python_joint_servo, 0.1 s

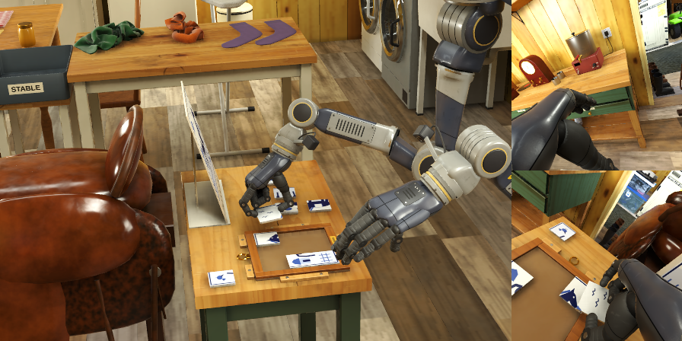R joints -4 18 44 91 15 -80 -33, 485 -342 53, -2 17 -99, 100 -7 -3, 29, tips 17 17 107, 16 78 108, 6 44 63, -10 43 56, -22 42 51. L joints 0 15 -1 120 6 -79 15, 512 150 235, 30 -26 -92, -95 -13 -28, 96, tips 15 12 123, 21 -106 124, 4 -106 125, -13 -107 122, -28 -104 102. Torso joints 688. Base. Camera 1104 1203 931, -33 -85 -42, -93 38 -4
right.servo_j([-0.071, 0.318, 0.766, 1.580, 0.264, -1.389, -0.582])
right.gripper.move(0.029)
right.move_thumb(0.017, 0.017, 0.107)
right.move_index(0.016, 0.078, 0.108)
right.move_middle(0.006, 0.044, 0.063)
right.move_ring(-0.010, 0.043, 0.056)
right.move_little(-0.022, 0.042, 0.051)
left.servo_j([-0.009, 0.265, -0.020, 2.089, 0.112, -1.387, 0.263])
left.gripper.move(0.096)
left.move_thumb(0.015, 0.012, 0.123)
left.move_index(0.021, -0.106, 0.124)
left.move_middle(0.004, -0.106, 0.125)
left.move_ring(-0.013, -0.107, 0.122)
left.move_little(-0.028, -0.104, 0.102)
torso.move(0.688)
base.move(0.000, 0.000, 0.000)

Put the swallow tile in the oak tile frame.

right.servo_j([-0.040, 0.377, 0.771, 1.519, 0.288, -1.476, -0.754])
right.gripper.move(0.014)
right.move_thumb(0.016, 0.024, 0.105)
right.move_index(0.017, 0.070, 0.106)
right.move_ring(-0.011, 0.043, 0.056)
right.move_little(-0.021, 0.042, 0.051)
left.servo_j([-0.009, 0.264, -0.020, 2.089, 0.112, -1.386, 0.263])
